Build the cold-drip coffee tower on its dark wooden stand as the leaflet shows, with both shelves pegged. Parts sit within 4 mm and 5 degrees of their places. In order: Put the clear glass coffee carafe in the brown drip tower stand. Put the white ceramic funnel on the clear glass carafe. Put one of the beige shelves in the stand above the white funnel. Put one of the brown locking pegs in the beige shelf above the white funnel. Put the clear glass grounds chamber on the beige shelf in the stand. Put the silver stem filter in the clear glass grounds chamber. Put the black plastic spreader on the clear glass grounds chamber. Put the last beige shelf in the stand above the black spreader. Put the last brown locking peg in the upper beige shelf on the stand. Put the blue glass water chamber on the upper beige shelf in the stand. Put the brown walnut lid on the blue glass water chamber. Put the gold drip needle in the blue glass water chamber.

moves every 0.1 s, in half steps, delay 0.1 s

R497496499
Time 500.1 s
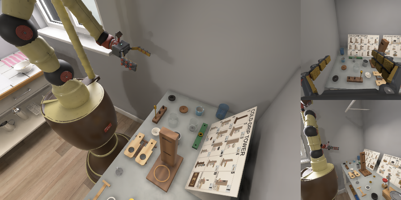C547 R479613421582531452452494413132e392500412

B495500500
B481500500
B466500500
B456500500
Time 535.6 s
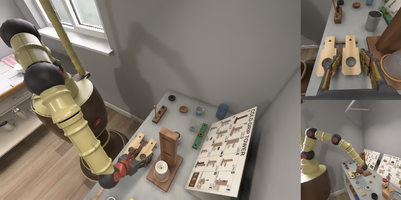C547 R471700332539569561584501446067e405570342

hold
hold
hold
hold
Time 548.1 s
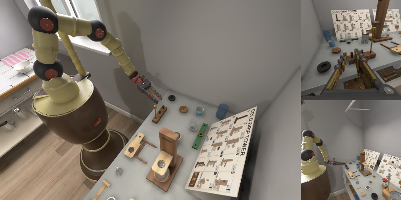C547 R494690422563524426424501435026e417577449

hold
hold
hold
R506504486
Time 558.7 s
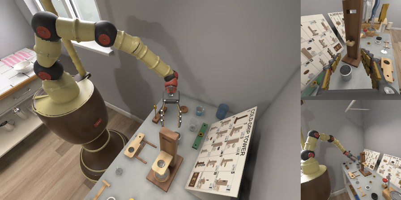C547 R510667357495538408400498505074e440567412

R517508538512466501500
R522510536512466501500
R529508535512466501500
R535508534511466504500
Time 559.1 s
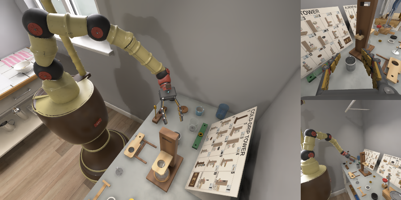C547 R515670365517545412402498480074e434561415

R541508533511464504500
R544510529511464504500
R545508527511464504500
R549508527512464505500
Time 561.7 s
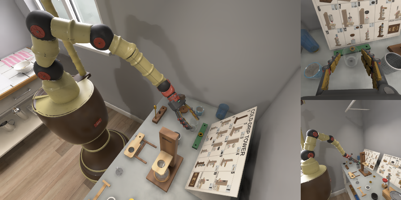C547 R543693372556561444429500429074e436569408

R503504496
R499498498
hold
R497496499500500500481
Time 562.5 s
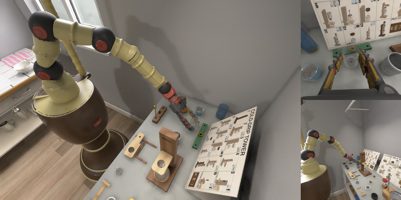C547 R544694371556561444430500429050e438571407

hold
R497496499500500500493
hold
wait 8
R496472500
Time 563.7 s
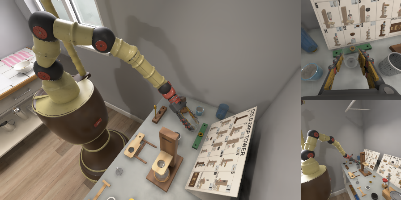C547 R544694371556561444429500429050e438571407

R488450499501498502500
R470432495502494504500
R449430488504490507500
R436424483506486508500
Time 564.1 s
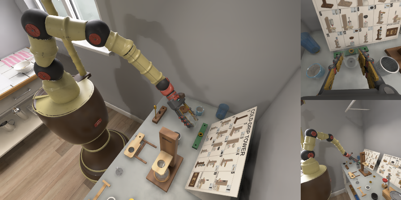C547 R541685371557562446432499427050e433564407

R431420483507484510500
R427422483506484512500
R425422484506484512500e423422481
R425422484506484512500
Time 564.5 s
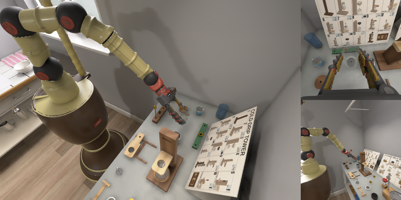C547 R526669368558569457441499419050e418545402

R424422482506484512500
R427424479505484511500
R427428474505484509500
R427432467504484507500
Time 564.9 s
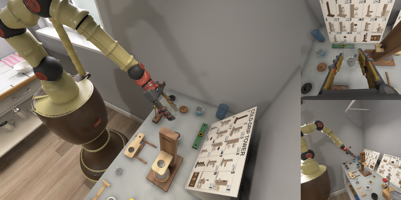C547 R510653364558574467452499412050e400528399

R427436461504484507500
R427440454503484505500
R430444450501484502500
R431450443500484500500
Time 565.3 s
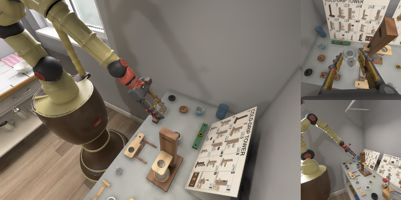C547 R496640356559577476463500407050e385514396

R430452437499484498500
R431458430500484496500
R434462423499484494500
R439466419496484493500
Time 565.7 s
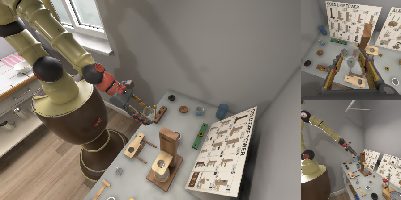C547 R482631343564575485475501403050e371510397

R444474416496484493500
R458484421496484493500
R472492427498484492500
R488504437498484492500
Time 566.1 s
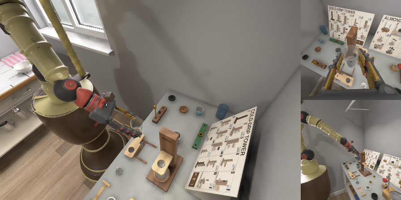C547 R472627329570571491486501401050e367513395

R503512445497486490500
R520524454500486491500
R536532460500486491500
R554546464500486491500
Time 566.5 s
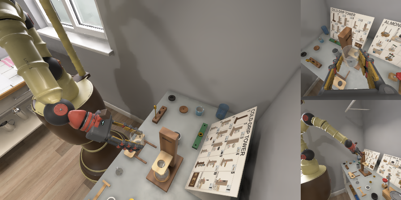C547 R474631315575566501500502400050e373519383

R564556468500486491500
R568558470500488491500
R563556475500490491500
R546550486498494492500
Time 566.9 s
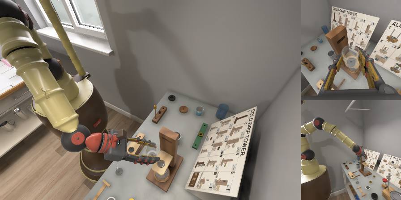C547 R488643308578562510511502401050e385530367

R528542497
R513522503499500498500
hold
hold
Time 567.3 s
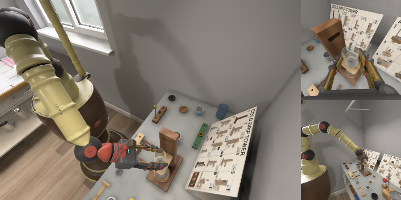C547 R494651306579560512513502401050e392538360

hold
R499498503
hold
R500498504
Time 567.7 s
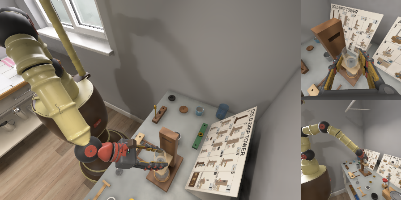C547 R494651306579560511513502401050e392538360

hold
hold
hold
R499498503
R499502503
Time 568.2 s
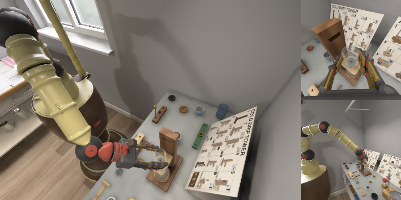C547 R494651307579560511513502401050e392538360

R501506502
R500506500
R500504500
R498504501
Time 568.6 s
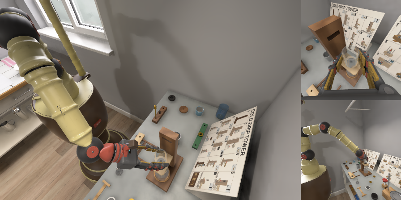C547 R494653307579560512513502401050e393540360

R499506503
R499506503
R499506503
R498506501
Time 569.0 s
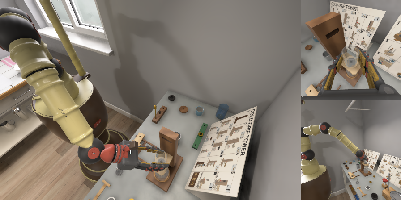C547 R494655307579560511513502401050e393541359

R498508501
R499508503
R499508503
R499506503
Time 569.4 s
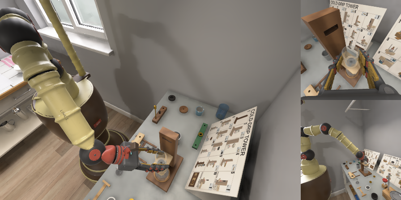C547 R495658307579560511513502401050e394542358

R496504502
hold
hold
hold
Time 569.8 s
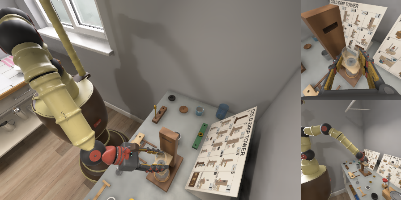C547 R494659307579560511513502401050e394543358

R499498503500500500515
R499498503500500500514
hold
hold
hold
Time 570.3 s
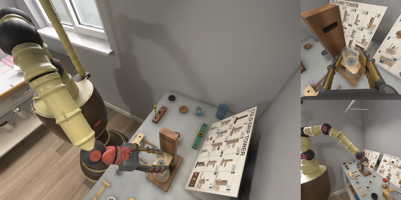C547 R494659307579560511513502401058e394543358

hold
R496492500
R479480499
R462466497
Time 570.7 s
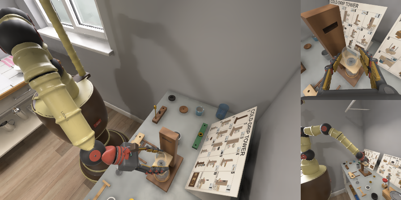C547 R494659307579560511513502401064e394543358

R456460497500502500500
R456466497501506502466
R458476501502512504500
R460484505502520508500
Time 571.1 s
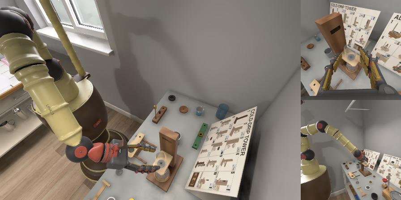C547 R486652306580560510511502401064e388537361

R459490507503526510500
R460494509503530510500
R461496511503532510500
R461496511503532510500
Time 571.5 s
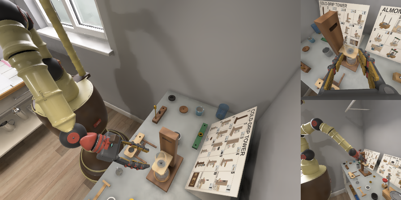C547 R476650307576565494489504401049e382531370

R459498512504530512500
R458500510504532512500
R455498509504534512500
R454498512504536512500
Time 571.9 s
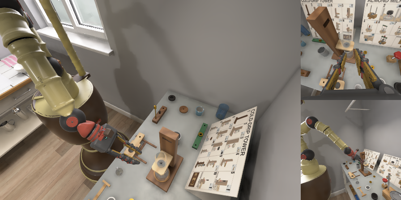C547 R468650309567571479466505406030e377526380

R454496512505536511500
R456498511505534511500
R458498510505534511500
R458498510506532512500
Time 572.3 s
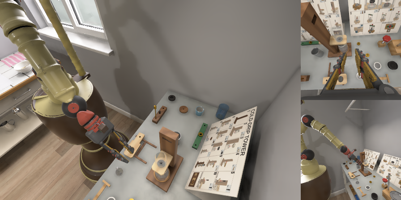C547 R458651311554577466442504418030e373522388

R460498509507530510500
R462500508509530509500
R464500509509528509500
R466498508509528509500
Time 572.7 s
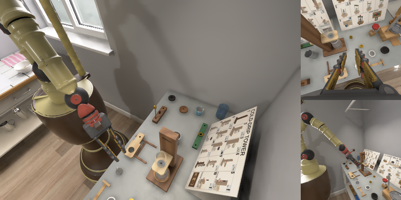C547 R450651313540582459425504434030e373515390

R466498508509526509500
R469498509511524508500
R470500506511524508500
R471502505512526505500
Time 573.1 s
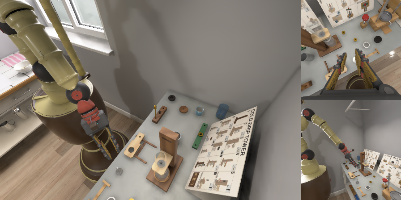C547 R443650315527587459414503449030e377508387

R474506506512528505500
R476508505513528504500
R479512504513528504500
R484516499515528504500
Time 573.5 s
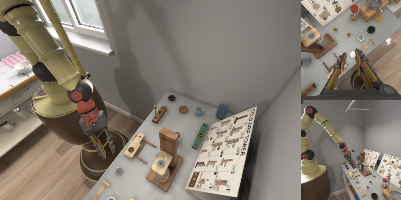C547 R438652316517591462406503466030e382503383

R488520499515528504500
R492522497515530504500
R494524496516530501500
R498526496516530501500
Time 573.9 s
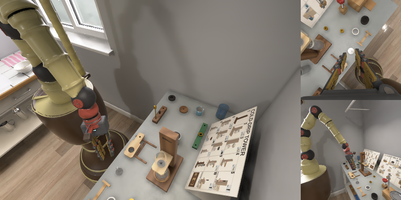C547 R436657316506595471401503490030e389503376

R502530495515532499500
R505532493515532499500
R507534492517530498500e541524448
R509534491517530498500
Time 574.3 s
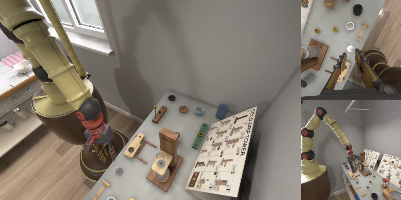C547 R437664314501598482401503514030e395507368

R509538491517532498500
R507542492517532498500
R505538493513526498500
R504534494508518498500
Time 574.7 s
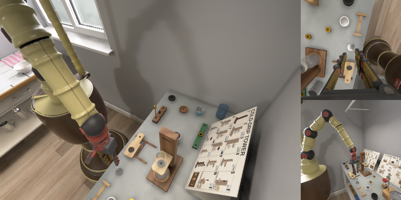C547 R439673312499600494407501536030e402513357

R501536497
R500536500501504497500
R499524503
hold
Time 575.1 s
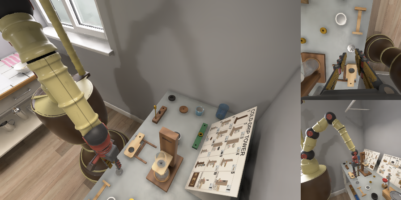C547 R439681311499600497409500543030e406519351

hold
hold
hold
hold
hold
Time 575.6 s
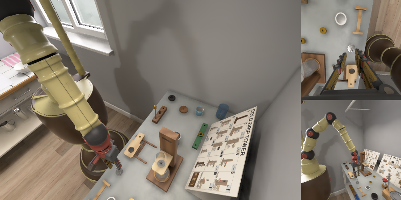C547 R439682311500600497409501542030e406520350

R498496501
hold
R498496501
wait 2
R496520502499498503500
R493542504499498503492
R493546504501498502500
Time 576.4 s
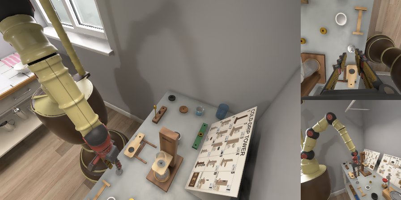C547 R439683311499600497409500542030e407521350

R498534501
R498518501
hold
hold
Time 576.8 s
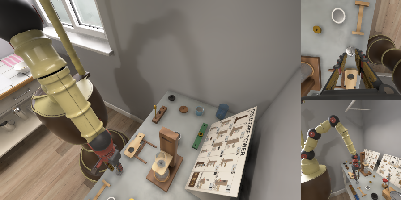C547 R439691311498600498409499541027e411526346

R499496503500500500478
hold
hold
hold
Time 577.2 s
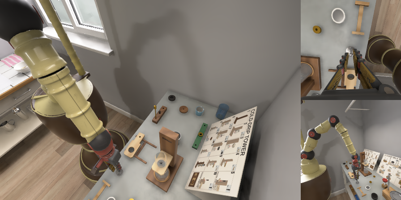C547 R439691312498600497409499541012e411526346

hold
hold
hold
hold
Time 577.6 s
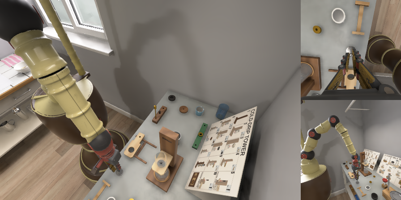C547 R439691311498600497409499541009e411526346

hold
hold
R499476503
R501452502
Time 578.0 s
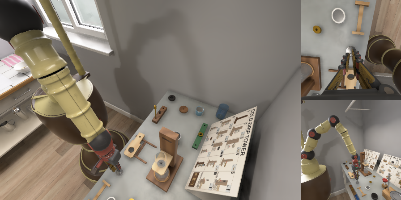C547 R438691312498600498409499541009e411526346

R511432504500502500500
R521424505
R532414506500504500500
R535406507502504499500
